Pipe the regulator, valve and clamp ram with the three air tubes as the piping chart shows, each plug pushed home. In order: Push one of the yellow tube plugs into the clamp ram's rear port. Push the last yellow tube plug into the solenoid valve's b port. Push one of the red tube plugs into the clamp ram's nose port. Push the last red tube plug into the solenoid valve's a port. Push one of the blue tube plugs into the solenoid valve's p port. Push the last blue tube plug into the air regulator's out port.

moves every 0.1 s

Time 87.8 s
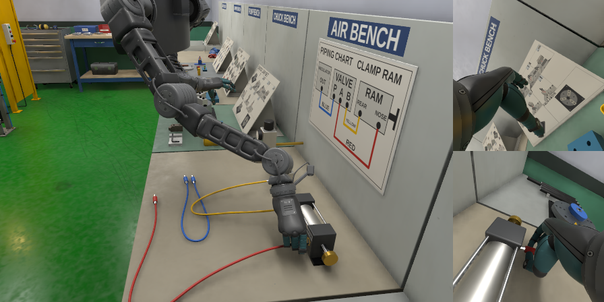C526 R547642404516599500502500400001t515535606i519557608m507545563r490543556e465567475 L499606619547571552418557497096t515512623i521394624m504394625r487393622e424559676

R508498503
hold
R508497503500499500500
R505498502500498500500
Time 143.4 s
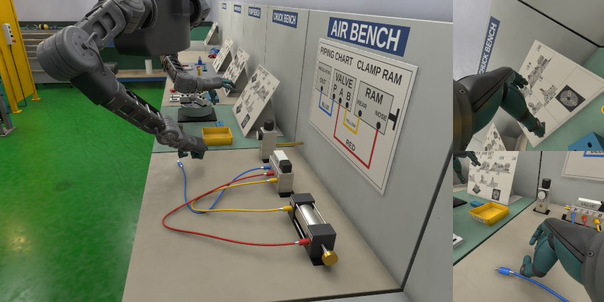C526 R469634514482587547594501534016t517525606i517569607m506544574r490540566e413529434 L499606619547571552418557497096t515512623i521394624m504394625r487393622e424559676

R494502501500495500500e496502502
R496501502502497500500e496504502
Re498502501
hold
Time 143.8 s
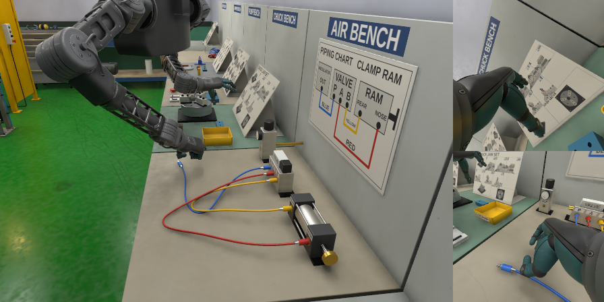C526 R467634514481586547592500538016t517525606i517569607m506544574r490540566e412530435 L499606619547571552418557497096t515512623i521394624m504394625r487393622e424559676

hold
hold
R497502505499499500500e513497497
R494504507498499499500e525491494
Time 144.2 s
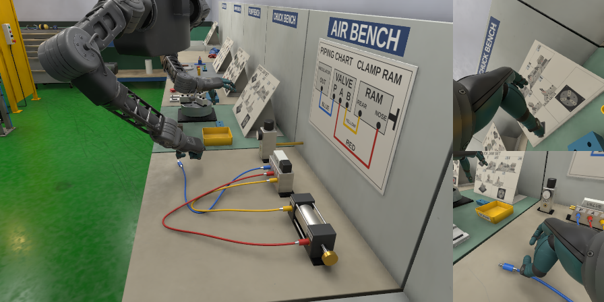C526 R466635516480587546592500539016t517525606i517569607m506544574r490540566e414529434 L499606619547571552418557497096t515512623i521394624m504394625r487393622e424559676

R494504506498499498500e528492496
R490506506496499499500e527493497
R482514512493498498500e531502500
R476522516490497496500e527514504
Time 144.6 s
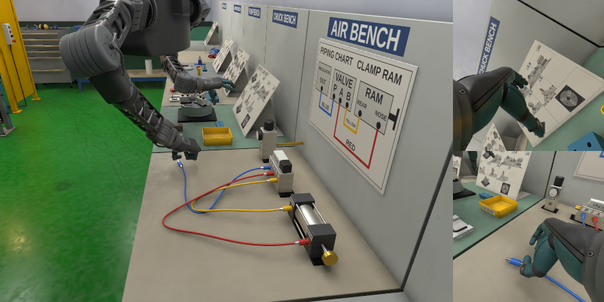C526 R461639519483591538591500541016t517525606i517569607m506544574r490540566e426528433 L499606619547571552418557497096t515512623i521394624m504394625r487393622e424559676

R480527513491497496500e516522507
R488528508493498498500e504525508
R496522503496499499500e498520507
R499514501498500499500e497512504
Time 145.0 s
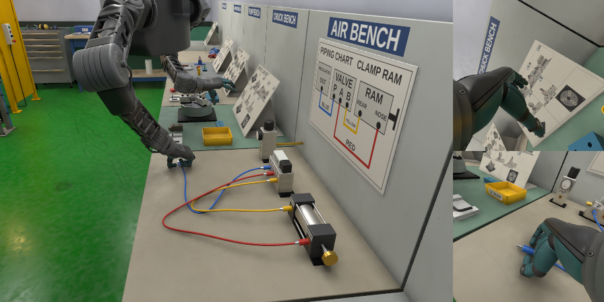C526 R456649522485594530590500544016t517525606i517569607m506544574r490540566e429537437 L499606619547571552418557497096t515512623i521394624m504394625r487393622e424559676

R500507499
hold
Rt500500501
hold
Rt500504501i500496501
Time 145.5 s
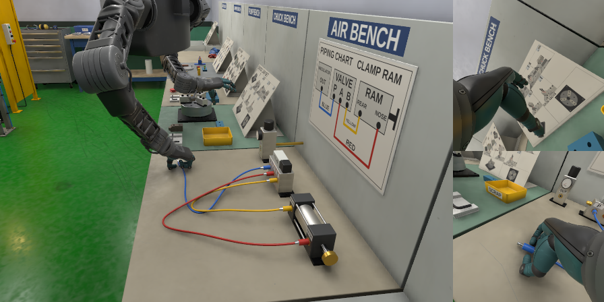C526 R456650522485594530590500544015t518526606i517568607m506544574r490540566e429538437 L499606619547571552418557497096t515512623i521394624m504394625r487393622e424559676

R501500500t500504501
R501499500i501495501e493501500
Rt500503500i501495500e492501500
R499500499i501495500
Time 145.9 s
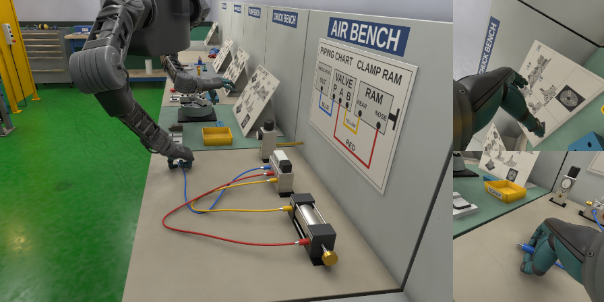C526 R456650522486594530590500543009t518529606i518563608m506544574r490540566e427538437 L499606619547571552418557497096t515512623i521394624m504394625r487393622e424559676

Rt500502500i501494500
Rt499502500i500495500
Rt499503500i500495500
Rt500503499i500496498
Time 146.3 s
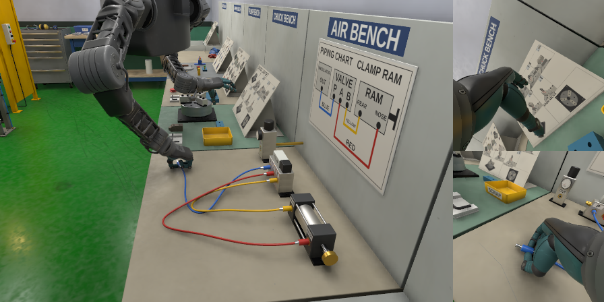C526 R456650522486594530590500543004t517532607i518558609m506544574r490540566e427538437 L499606619547571552418557497096t515512623i521394624m504394625r487393622e424559676

Rt502512494i503488492m500500498r500500498
R500500500t503520488i505481486m500500497r500500497
Rt502517490i502483488m500500497
Rt502513494i499486493m500500497r500500497
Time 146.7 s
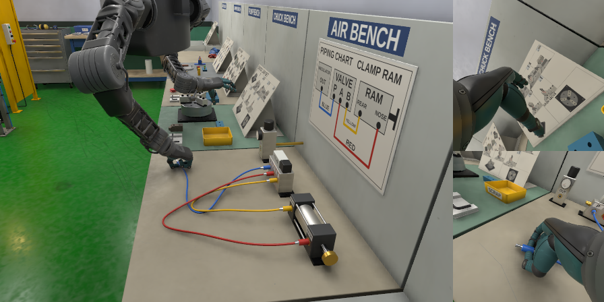C526 R456650522486594530590500543001t517534605i519557607m506544571r490540563e427538437 L499606619547571552418557497096t515512623i521394624m504394625r487393622e424559676

Rt502509497i501489495m500500497r500500497
Rt502509496m500500497
Ri502488493m500500497r500500497
R500498500e496499499
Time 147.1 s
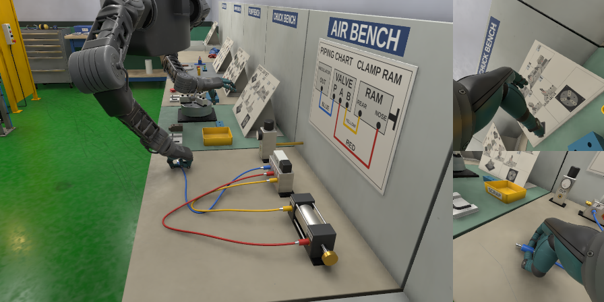C526 R456650522486594530590500543002t518534606i518557609m506544567r490540560e427538437 L499606619547571552418557497096t515512623i521394624m504394625r487393622e424559676

R500492500t501510495m500500497r500501497e491496498
R500483500e487490496
R500473499m500500497r500501498e484482494
R500467500e485477493
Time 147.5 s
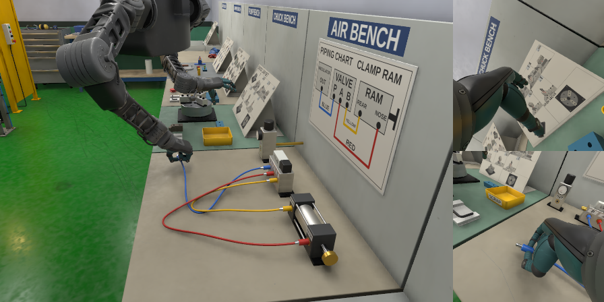C526 R456641521486594530590500543002t518534606i518557609m506544564r490541557e422534435 L499606619547571552418557497096t515512623i521394624m504394625r487393622e424559676

R500464500e488475494
R500467501m500501499r500501499e488477495
R500475500i503487492
R499485501i503488493r500501499
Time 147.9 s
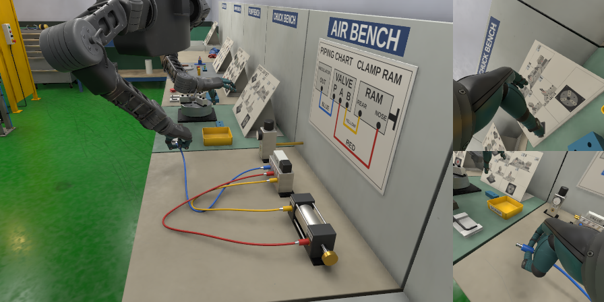C526 R456629521486594530590500543002t518534606i518557608m506545563r490542556e416524433 L499606619547571552418557497096t515512623i521394624m504394625r487393622e424559676

R500493501
hold
hold
hold
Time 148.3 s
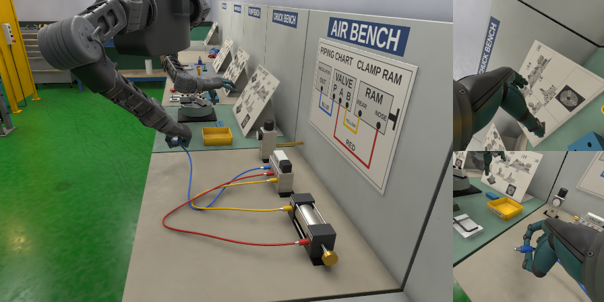C526 R456628522486594530590500543001t516534606i527555608m506545563r490543556e416523433 L499606619547571552418557497096t515512623i521394624m504394625r487393622e424559676

R497498504502498501500
R494495509505496502500t504510495i494489492
R491492514508494502500
R488490518511492502500
